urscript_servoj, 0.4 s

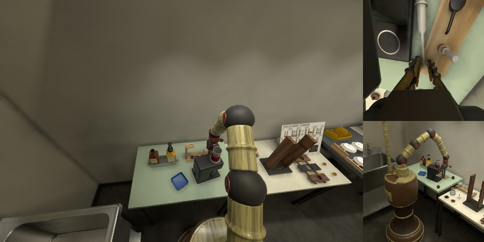R joints 10 48 6 96 -3 34 -119, 615 -110 809, -9 -2 -100, 92 38 -9, 20. Torso joints 248. Base. Camera 62 183 1746, 73 -7 -68, -9 -100 0
servoj([0.1725, 0.8370, 0.1023, 1.6816, -0.0572, 0.5977, -2.0853])
rq_move(216)
set_torso([0.248])
set_base([0.000, 0.000, 0.0000])

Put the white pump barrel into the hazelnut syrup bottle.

servoj([0.1749, 0.8429, 0.1014, 1.6752, -0.0507, 0.6068, -2.0935])
rq_move(255)
set_base([0.000, 0.000, 0.0001])
